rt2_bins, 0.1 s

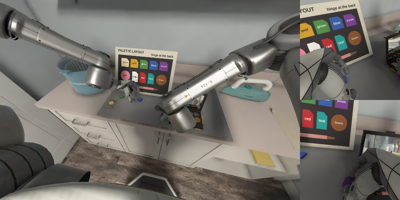R 475 5 46, 14 40 -90, 94 -34 0, 10, tips 17 32 122, 18 69 124, 7 47 73, -11 45 65. L 517 171 111, -8 -45 -89, -99 17 1, 24, tips 15 -22 122, 17 -79 124, 7 -47 80, -11 -44 72. Base. Head 11 47. Camera 134 17 525, 67 13 -73, 19 -98 0

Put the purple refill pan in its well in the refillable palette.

0 129 127 128 128 128 126 255 128 128 128 128 128 128 128 128 128 128 128 128 128 128 128 128 128 128 196 128 128 128 128 128 128 128 128 128 128 128 128 128 128 128 128 128
